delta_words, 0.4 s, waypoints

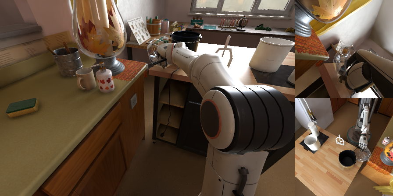R 102 355 805, 12 84 53, -23 -49 84, 0, tips 21 53 176, 33 75 178, 2 73 177, -14 58 83, -30 58 75. Base. Head 0 38. Camera 1314, 0 62 79, 100 0 0

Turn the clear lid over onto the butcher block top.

R left 3 up 26 near 9 tipleft 3t504537483i496480491m505483490r499503496l500502497 B500500500
